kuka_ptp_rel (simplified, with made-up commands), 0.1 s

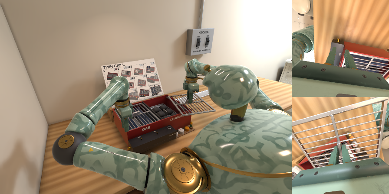R joints 123 37 -85 96 154 -131 37, 522 -173 183, -1 0 -100, -96 29 0, 12. L joints 124 56 -84 110 158 -134 16, 473 268 178, 0 -1 -100, 100 -1 0, 28. Torso joints 193. Base. Camera -93 429 606, 81 -40 -43, -46 -89 -4

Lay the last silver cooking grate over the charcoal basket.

R: PTP_REL {A1 -0.76, A2 -3.61, A3 0.88, A4 -1.56, A5 -0.61, A6 0.32, A7 -1.80}
R: GRIP(0.2)
L: PTP_REL {A1 -0.16, A2 0.04, A3 0.03, A4 0.21, A5 -0.17, A6 0.15, A7 0.03}
SET_torso({t1 1.2})
